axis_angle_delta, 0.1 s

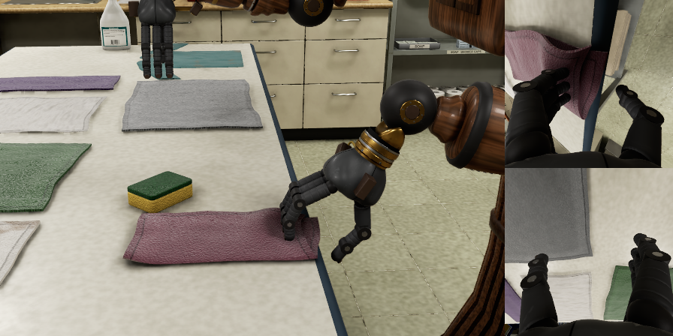R 699 -237 154, 0 0 -100, 0 100 0, 126, tips 0 -75 145, 23 74 147, 0 74 147, -23 74 147. L 455 297 3, 55 -2 -84, -84 2 -55, 72, tips 0 53 145, 23 -37 146, 0 -37 146, -23 -37 146. Camera 606 1095 433, -7 -93 -37, -100 8 -1

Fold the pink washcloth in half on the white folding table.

right position: 0.0 0.1 0.0
left position: -0.5 0.0 -0.1; rotation: 0.00 -1.00 0.00 4.7; gripper: 6.8; thumb: 0.0 0.0 0.0; index: 0.0 0.5 0.0; middle: 0.0 0.5 0.0; ring: 0.0 0.5 0.0
